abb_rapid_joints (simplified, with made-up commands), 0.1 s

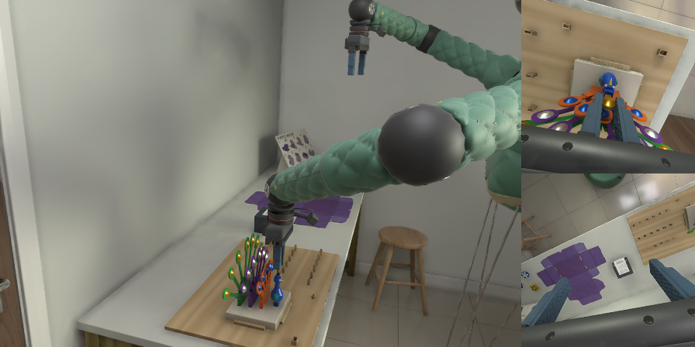R joints 114 42 -90 116 -67 97 -105, 633 -108 663, 0 0 -100, 0 100 0, 110. L joints 80 72 -107 112 76 -67 55, 631 464 164, -1 1 -100, -19 98 1, 16. Torso joints 858. Camera 198 1366 688, 46 -84 -26, -87 -49 3
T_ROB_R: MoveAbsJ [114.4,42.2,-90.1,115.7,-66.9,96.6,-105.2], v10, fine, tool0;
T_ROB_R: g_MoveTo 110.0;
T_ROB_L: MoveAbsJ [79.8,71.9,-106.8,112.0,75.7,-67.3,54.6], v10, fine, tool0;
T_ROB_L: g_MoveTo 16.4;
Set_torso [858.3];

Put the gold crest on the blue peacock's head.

T_ROB_L: MoveAbsJ [79.1,71.6,-106.9,111.5,75.3,-66.6,54.4], v60, fine, tool0;
T_ROB_L: g_MoveTo 0.0;
